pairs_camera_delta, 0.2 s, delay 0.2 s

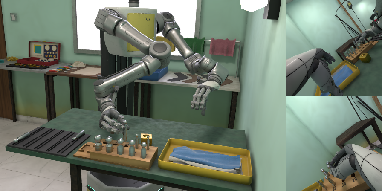R -73 123 1060, 76 44 -48, -60 19 -78, 7, tips 17 41 134, 26 64 136, 7 65 135, -11 46 60. L 234 58 1172, -28 95 -17, 43 28 86, 93, tips 10 4 133, 25 -106 136, 6 -106 136, -11 -107 132. Base. Camera 1303, 2 -96 -28

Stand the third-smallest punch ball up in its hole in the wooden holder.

R: position x=+5 y=+11 z=+2 rotation rx=-0.2 ry=+0.0 rz=+0.1 grip=-7 thumb thumb_x=+1 thumb_y=+29 thumb_z=-13 index index_x=-3 index_y=-16 index_z=-6 middle middle_x=-1 middle_y=-13 middle_z=-5 ring ring_x=+0 ring_y=-1 ring_z=+0 | L: position x=+0 y=+0 z=+0 grip=+1 thumb thumb_x=+0 thumb_y=+0 thumb_z=+0 middle middle_x=+0 middle_y=+0 middle_z=+0 ring ring_x=+0 ring_y=+0 ring_z=+0 | base forward=+0 left=+0 turn_left=+0.0
